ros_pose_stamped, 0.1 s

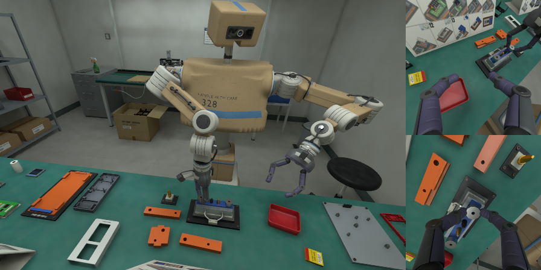R 432 -46 90, 0 0 -100, -88 -48 0, 21, tips 0 -19 145, 0 18 146. L 413 220 171, 45 -55 -70, -55 -79 26, 58, tips 0 38 146, 0 -37 147. Base. Camera 903 9 641, -85 -10 -51, -14 99 3
right_pose: {position: {x: 0.4319, y: -0.0465, z: 0.0901}, orientation: {x: -0.860, y: 0.509, z: 0.001, w: 0.001}}
right_gripper: {position: 0.0208}
right_thumb: {thumb_x: 0.0000, thumb_y: -0.0194, thumb_z: 0.1451}
right_index: {index_x: 0.0000, index_y: 0.0181, index_z: 0.1456}
left_pose: {position: {x: 0.4127, y: 0.2197, z: 0.1714}, orientation: {x: 0.893, y: -0.231, z: 0.313, w: 0.225}}
left_gripper: {position: 0.0577}
left_thumb: {thumb_x: 0.0000, thumb_y: 0.0377, thumb_z: 0.1463}
left_index: {index_x: 0.0000, index_y: -0.0365, index_z: 0.1467}
base: {forward: 0.0000, left: 0.0000, turn_left: 0.000}

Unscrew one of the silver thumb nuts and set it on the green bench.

right_pose: {position: {x: 0.4315, y: -0.0474, z: 0.0908}, orientation: {x: -0.964, y: 0.267, z: 0.000, w: -0.001}}
right_gripper: {position: 0.0059}
right_thumb: {thumb_x: 0.0000, thumb_y: -0.0007, thumb_z: 0.1370}
right_index: {index_x: 0.0000, index_y: -0.0107, index_z: 0.1311}
left_pose: {position: {x: 0.4128, y: 0.2195, z: 0.1715}, orientation: {x: 0.893, y: -0.231, z: 0.313, w: 0.225}}
left_thumb: {thumb_x: 0.0000, thumb_y: 0.0375, thumb_z: 0.1465}
left_index: {index_x: 0.0000, index_y: -0.0369, index_z: 0.1467}
